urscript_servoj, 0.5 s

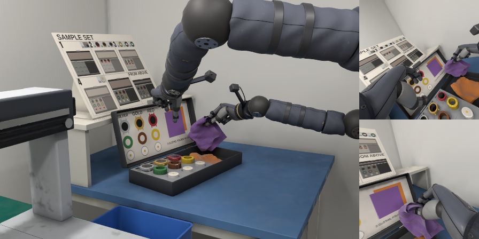R joints 39 6 -33 71 -22 -45 101, 766 -85 139, 66 43 -62, 69 -67 26, 0, tips 15 38 126, 23 53 126, 6 51 127, -10 43 56, -22 42 51. L joints 103 46 -125 88 -3 -3 117, 688 175 221, 33 -37 -87, -81 36 -46, 41, tips 14 -19 125, 24 -75 125, 7 -75 125, -10 -40 66, -21 -39 59. Torso joints 766. Base. Camera -129 960 432, 69 -69 -20, -71 -71 0
servoj([0.6760, 0.1095, -0.5813, 1.2320, -0.3798, -0.7793, 1.7650]) # right
rq_move(255) # right
set_thumb([0.015, 0.038, 0.126]) # right
set_index([0.023, 0.053, 0.126]) # right
set_middle([0.006, 0.051, 0.127]) # right
set_ring([-0.010, 0.043, 0.056]) # right
set_little([-0.022, 0.042, 0.051]) # right
servoj([1.7987, 0.8004, -2.1897, 1.5380, -0.0539, -0.0505, 2.0345]) # left
rq_move(146) # left
set_thumb([0.014, -0.019, 0.125]) # left
set_index([0.024, -0.075, 0.125]) # left
set_middle([0.007, -0.075, 0.125]) # left
set_ring([-0.010, -0.040, 0.066]) # left
set_little([-0.021, -0.039, 0.059]) # left
set_torso([0.766])
set_base([0.000, 0.000, 0.0000])

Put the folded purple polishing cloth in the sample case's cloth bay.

servoj([0.6259, 0.0909, -0.6357, 1.2073, -0.5657, -0.7336, 1.8484]) # right
set_thumb([0.017, 0.061, 0.118]) # right
set_index([0.021, 0.042, 0.122]) # right
set_middle([0.005, 0.039, 0.121]) # right
set_ring([-0.011, 0.043, 0.056]) # right
set_little([-0.021, 0.041, 0.051]) # right
servoj([1.7975, 0.8013, -2.1886, 1.5381, -0.0546, -0.0503, 2.0342]) # left
set_thumb([0.015, -0.020, 0.125]) # left
set_base([0.000, 0.000, -0.0001])
